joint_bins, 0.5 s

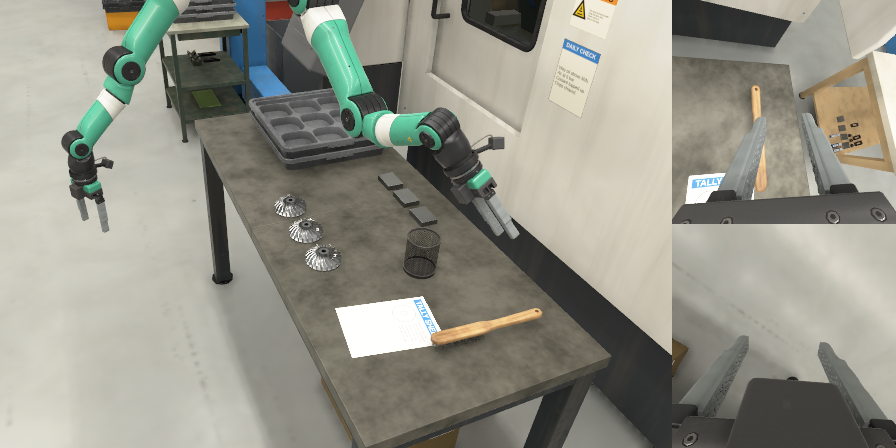R joints 15 35 14 0 -49 -15, 350 -295 657, 1 0 -100, 0 -100 0, 80. L joints 68 40 74 157 81 80, 130 768 978, -16 63 -76, 52 71 47, 40. Torso joints 310. Base. Camera 1083 992 1627, -68 -44 -58, -57 82 4

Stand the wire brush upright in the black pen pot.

128 128 128 128 128 128 255 128 128 127 128 127 128 127 88 128 128 128
